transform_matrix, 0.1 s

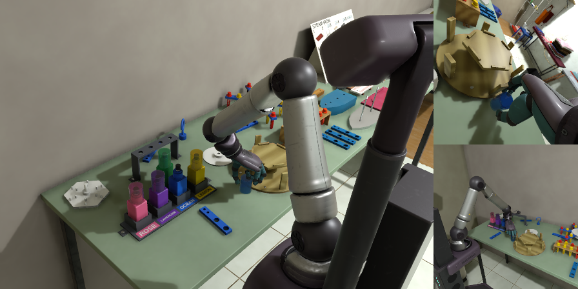R 408 -198 42, 0 0 -100, -65 -76 0, 41, tips 15 19 124, 24 74 125, 6 74 125, -10 40 66, -21 39 60. Base. Camera -188 667 880, 54 -63 -56, -74 -67 5
matrix: 0.764 -0.646 -0.001 0.408 -0.646 -0.764 0.001 -0.198 -0.001 0.000 -1.000 0.042; gripper: 0.041; thumb: 0.015 0.019 0.124; index: 0.024 0.074 0.125; middle: 0.006 0.074 0.125; ring: -0.010 0.040 0.066; little: -0.021 0.039 0.060
base: 0.000 0.000 0.000

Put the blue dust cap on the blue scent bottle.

matrix: 0.763 -0.646 -0.001 0.409 -0.646 -0.763 0.001 -0.198 -0.001 0.000 -1.000 0.042; gripper: 0.031; thumb: 0.015 0.023 0.124; index: 0.024 0.068 0.125; middle: 0.006 0.069 0.125; little: -0.021 0.040 0.059
